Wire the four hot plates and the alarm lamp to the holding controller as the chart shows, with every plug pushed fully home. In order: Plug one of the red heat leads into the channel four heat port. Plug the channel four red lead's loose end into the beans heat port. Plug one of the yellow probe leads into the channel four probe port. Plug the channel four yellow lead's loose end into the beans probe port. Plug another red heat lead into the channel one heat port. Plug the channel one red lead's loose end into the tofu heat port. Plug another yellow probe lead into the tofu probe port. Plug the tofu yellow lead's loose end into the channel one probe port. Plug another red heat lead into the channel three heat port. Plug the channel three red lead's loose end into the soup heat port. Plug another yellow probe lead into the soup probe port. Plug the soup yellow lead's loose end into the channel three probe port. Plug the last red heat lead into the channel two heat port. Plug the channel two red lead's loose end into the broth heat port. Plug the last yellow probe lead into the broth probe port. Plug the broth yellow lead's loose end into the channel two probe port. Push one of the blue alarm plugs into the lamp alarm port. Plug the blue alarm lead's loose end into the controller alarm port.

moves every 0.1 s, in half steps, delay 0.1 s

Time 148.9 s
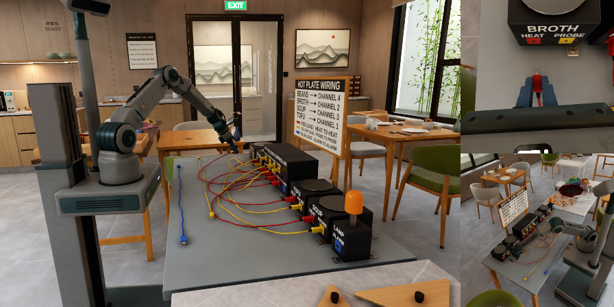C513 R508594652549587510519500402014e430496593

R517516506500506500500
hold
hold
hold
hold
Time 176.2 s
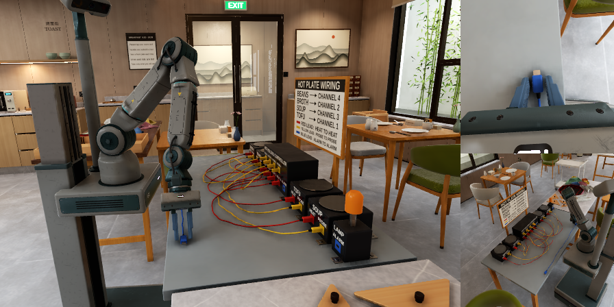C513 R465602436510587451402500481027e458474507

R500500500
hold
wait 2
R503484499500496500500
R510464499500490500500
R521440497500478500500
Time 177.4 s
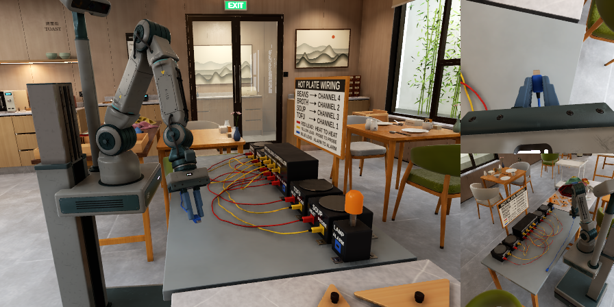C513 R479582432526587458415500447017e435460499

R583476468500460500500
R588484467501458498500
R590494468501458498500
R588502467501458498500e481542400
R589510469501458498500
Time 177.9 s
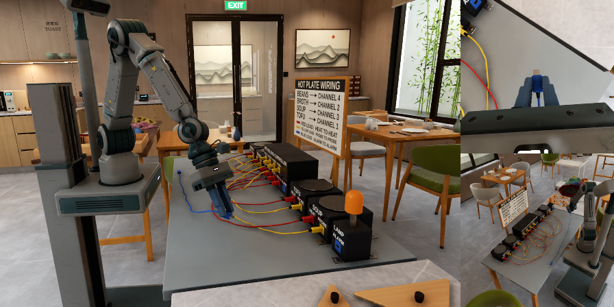C513 R501579423539587469439499421017e426465475

R591514470501458498500
R588518471501458498500
R587524476500458500500
R586528477500458500500
R587530480501458498500
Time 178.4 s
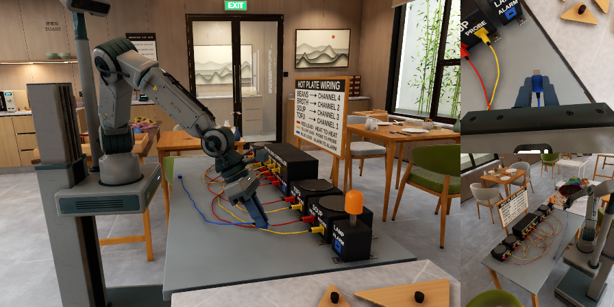C513 R523583416547587486472500404017e426484451

R586534482501458498500
R585536483501458498500
R582538491500460500500
R573540495498464499500
R559536500498472499500
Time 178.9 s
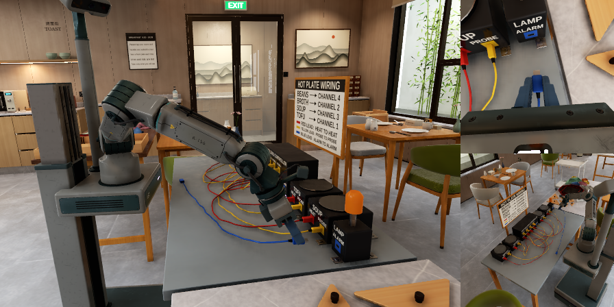C513 R544593412549587504508500400017e437513439

R544528502499484497500
R524514504
R508506503500498500500
hold
R500500500
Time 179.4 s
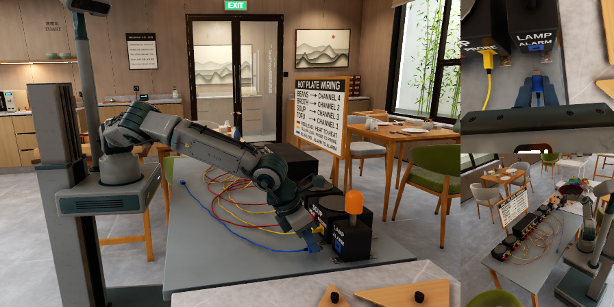C513 R550597413549587508515500401017e442521440

R503500499
R514498500
R531498503498498499500
R542500506
R542500506
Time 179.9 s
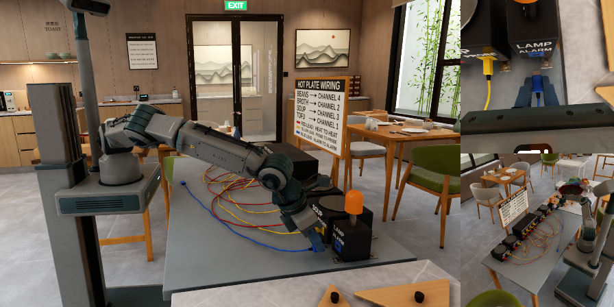C513 R555596413550587508516500401017e447524442

R534498503
R524498504
R519498503
R519500503
R521500504
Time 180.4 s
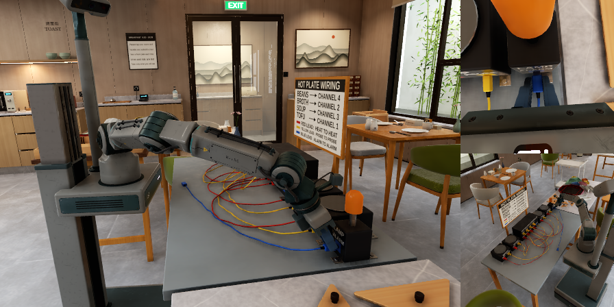C513 R560596414549587508516500401017e454528446

R526500505
R523500505
hold
hold
R508500503
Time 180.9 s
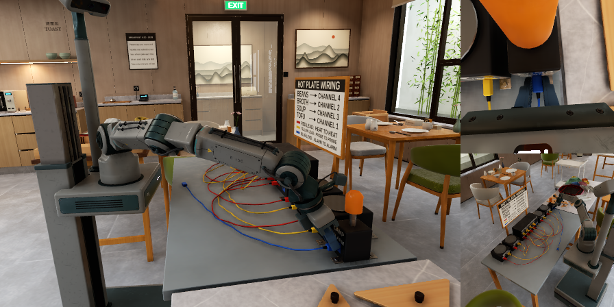C513 R562596414548587508516500401017e456530448

R499500502
R499500502500500496500
R499500502501498498512
hold
R498500499500500500500
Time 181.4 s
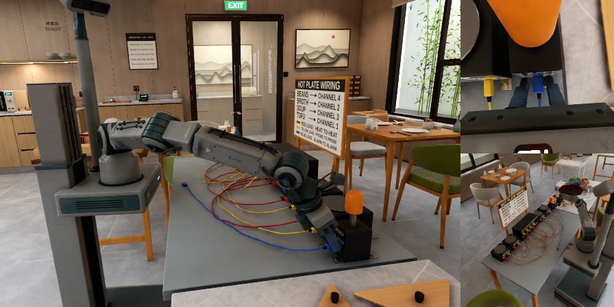C513 R562597415549587508517500401029e455529447

hold
R496496495
R493486496
R483474496
R459464504500494500500e449460472
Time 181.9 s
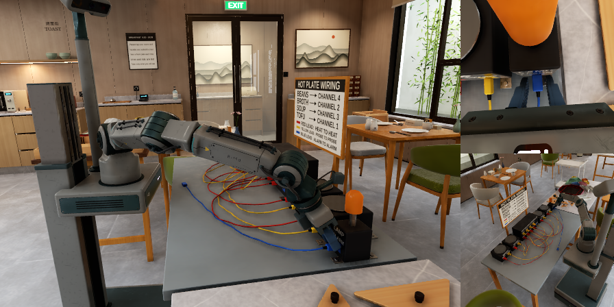C513 R561595414550586508516499401029e454528446

R435462515500484500500e427446462
R417460532500472500500e413440461
R411462552502464501500
R412468567502460501500
R414472573502460501503
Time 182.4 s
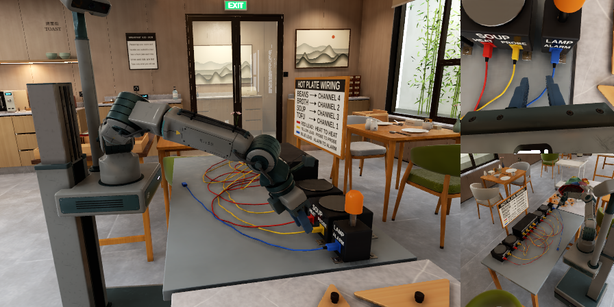C513 R541585423547586519538499408029e432512437

R419478581502458501500
R422480588502458501500
R425482590502458501500
R425484590502460501500e445482493
R427488591502460501500
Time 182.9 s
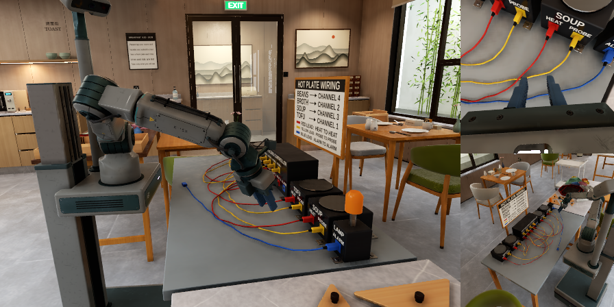C513 R521579444537587533568499427032e416503435

R428488589502458501500
R429488592502458501500
R430492593502458501503
R430494593502460501500
R432494594502460501500e477494499
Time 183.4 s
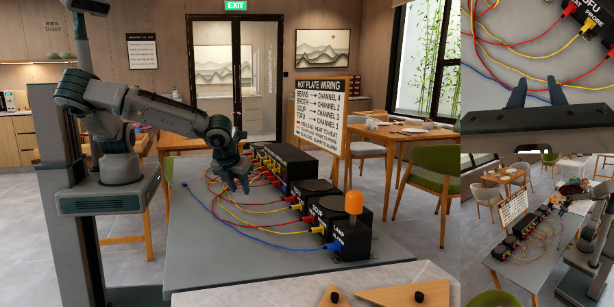C513 R503577467523587544589499455035e406498435

R434494595502460501500
R435496594502460501500
R435498594502460501500
R435498594500460500500
R437498593500460500500
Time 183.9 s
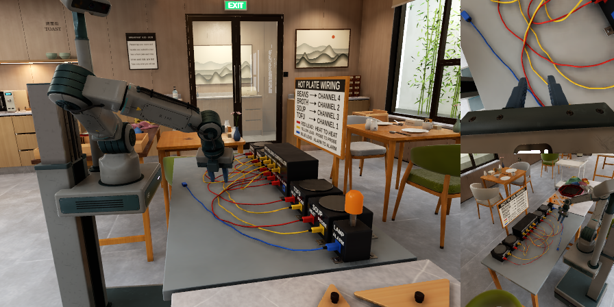C513 R486576491506587549599500488035e404496436

R437500593502460501500e518500502
R437502593502460501500e525504502
R437504593502460501500
R439506594500460500500
R442508593500460500500
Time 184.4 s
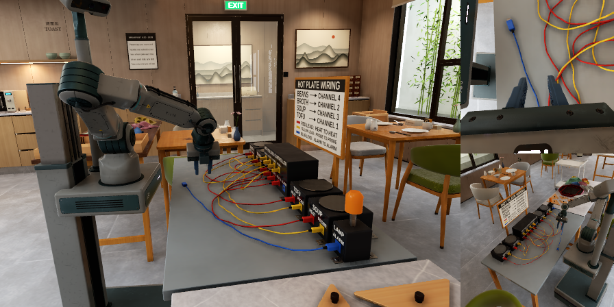C513 R470577515489587548597500523035e411495438

R441510591502460501500
R441512591502462501500
R444516590500462500500
R445520588500462500500
R448528583500462500500
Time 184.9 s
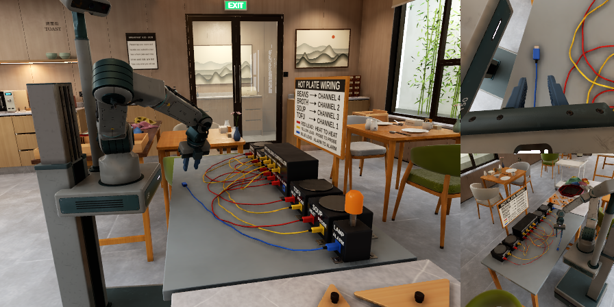C513 R456581539473587541584500555035e430494446

R454536575502466501500
R468538553502478501500
R482534531500490500500e552518526
R492520512e526512512
R498508503e508506503
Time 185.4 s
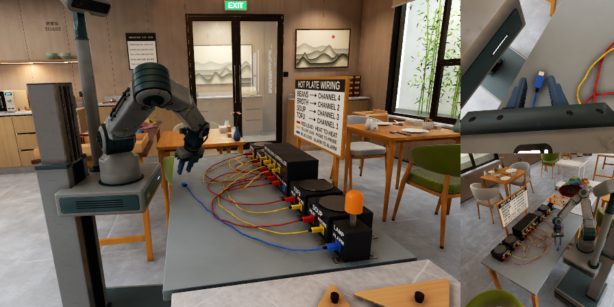C513 R448589551466587536573500569035e448497455

R501502498500500500500e499498502
hold
hold
hold
hold
R499518502
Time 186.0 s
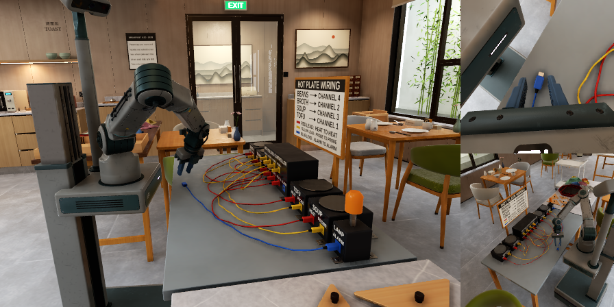C513 R448589551466587536573500569035e448497455

R498538503500498500500
R498552503
R499550502
R500538500
R502524501
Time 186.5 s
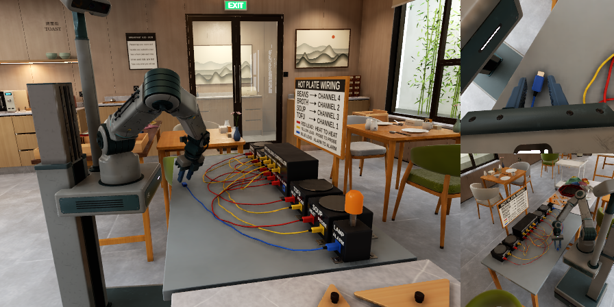C513 R448600552465587536572500569035e455501458

R501512498
R500504500
hold
R500498500500500500465
hold
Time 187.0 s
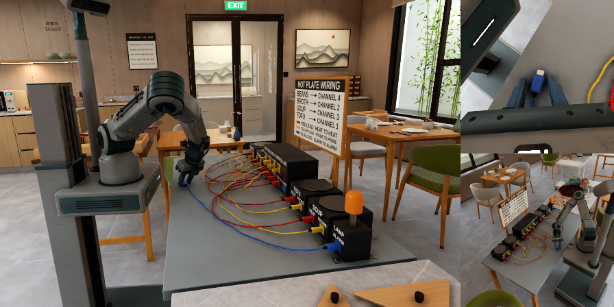C513 R448602552465587536572500569033e455502459

R500500500
hold
hold
hold
R504486500500504500500
R512468500500508500500
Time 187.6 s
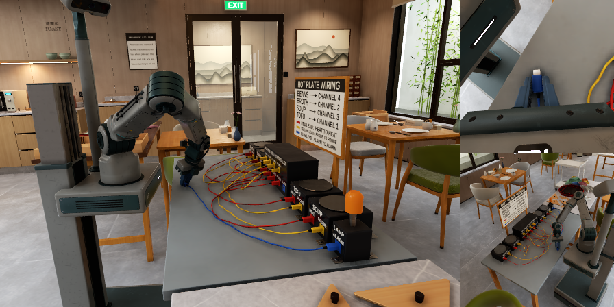C513 R448601552465587536573500569017e455501459

R522450500500520500500
R530440498500532500500
R535436497500540500500
R540438493500540500500
R545444489500540500500e441470481
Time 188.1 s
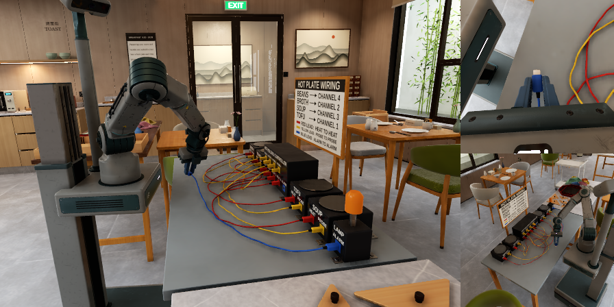C513 R456586551477587544588500547017e441491455

R550446485500540500500e444474483
R554450483500540500500e447472490
R558454480500540500500e452468497
R557460478500540500500
R562462474501540498500
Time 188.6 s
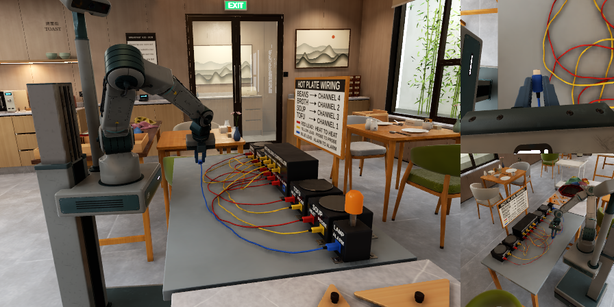C513 R470573546493587549599501513017e428483453

R563466472501540498500
R566470471500540500500
R567476470500540500500
R569480466500540500500
R569484464500540500500
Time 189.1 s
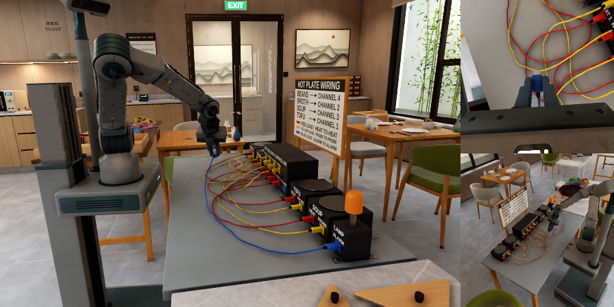C513 R487566538511587549597501478017e422477456

R569488464498540499500
R569496464498540499500
R569500464499540497500
R569506464499540497500
R569510464498540499500
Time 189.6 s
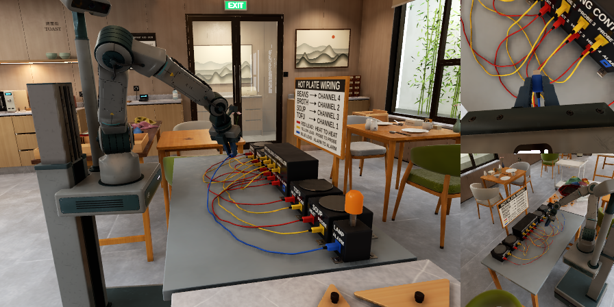C513 R505565529527586542584500445017e423471464

R566518464498540499500
R564524463500540500500
R561530465500540500500
R559538467498540499500
R555544471498542499500
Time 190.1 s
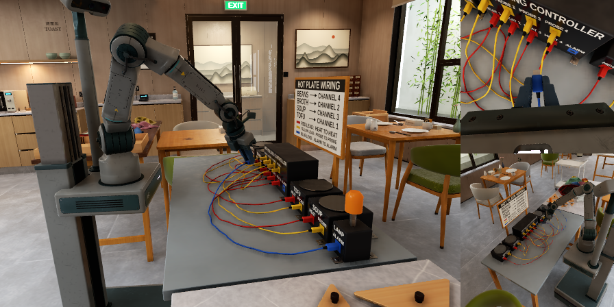C513 R521572520540587530559501420017e433468474

R548550474498542499500
R541556477498540499500
R536562481498540499500
R529564485498540499500
R523560491498536499500
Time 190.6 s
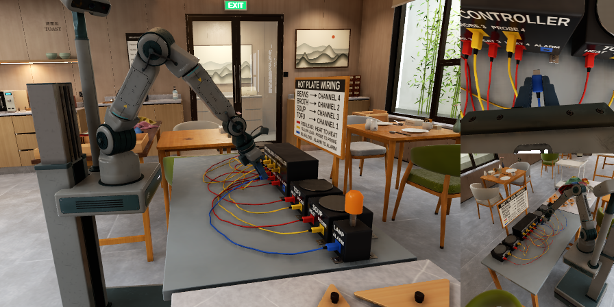C513 R532587514548587514528501404017e448469494

R515550495498526499500
R509540497500514500500
R502524497500506500500
hold
hold
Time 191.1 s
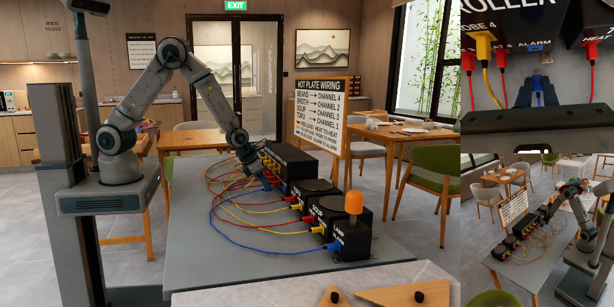C513 R534596513550586508515500401017e455472504

hold
R518500502502498501500
R534500503
R543500504504498500500
R541500507
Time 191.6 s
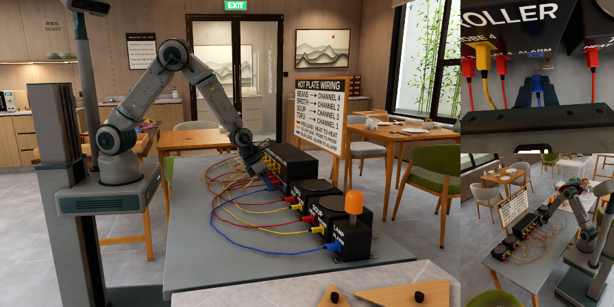C513 R539596514549587510516502401017e457475501

R533500505
R526500505
R519500503
R519500503
R521500504
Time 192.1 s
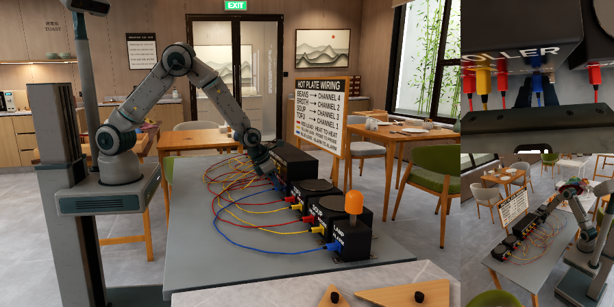C513 R545595515548587510516503401017e460478499

R524500504
R523500505
hold
hold
R506500502
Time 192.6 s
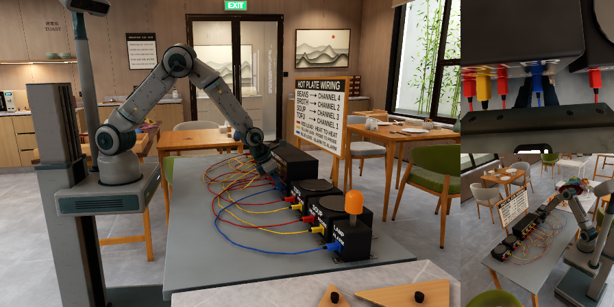C513 R546595515548587510516502401017e461478499

R499500502
R497500501
R499500502499500497512
R498500499
hold
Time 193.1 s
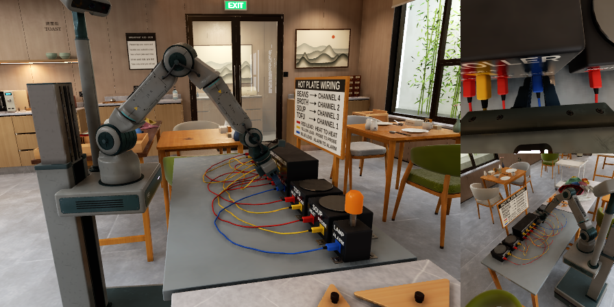C513 R546596515550586510516502401029e460478501

hold
R499498502
R494488501
R487472499500500500505
R473454494
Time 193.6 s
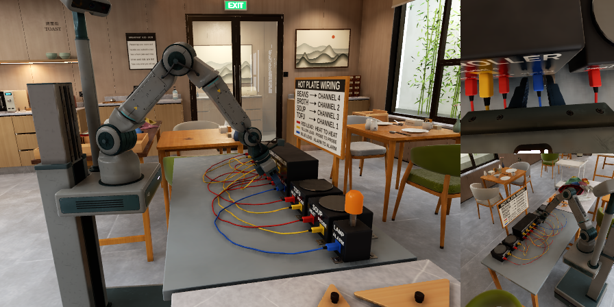C513 R545593515550586510516502401034e458476500

R461438494499500502512
R451426492
R444420490499500502512
R438420489
R433424490498502499503
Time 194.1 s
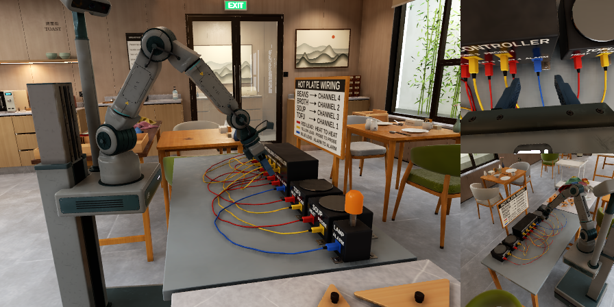C513 R532575513549587509516501401058e440463498

R428428489
R424434489499500502500
R420444487499500502500
R422458488
R434474491
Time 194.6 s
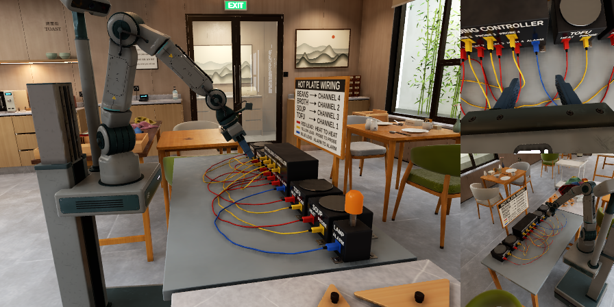C513 R515560510550586507515500401061e420454500

R452490493
R476498496
hold
R500500500
hold
